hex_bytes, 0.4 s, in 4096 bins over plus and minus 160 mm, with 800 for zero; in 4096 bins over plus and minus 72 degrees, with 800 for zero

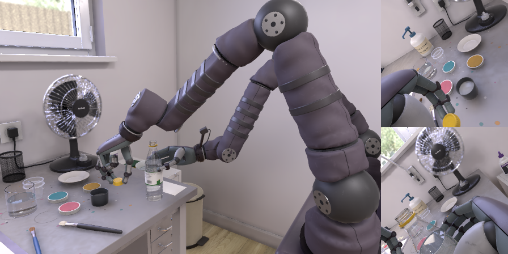R -117 336 855, -72 26 -65, -67 0 74, 50, tips 16 10 140, 21 73 141, 4 75 140, -13 73 136, -27 72 121. L -212 334 747, 0 100 1, 97 0 -25, 22, tips 15 -22 139, 24 -59 140, 6 -60 141, -9 -37 58, -23 -35 52. Camera 452, 0 23 97, 100 -1 0

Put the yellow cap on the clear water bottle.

800800801800800800B1E8008008008008008008008008008008008008008008009878DD3B97FE7F2659EEA800800800800800800800800800800800800800800800
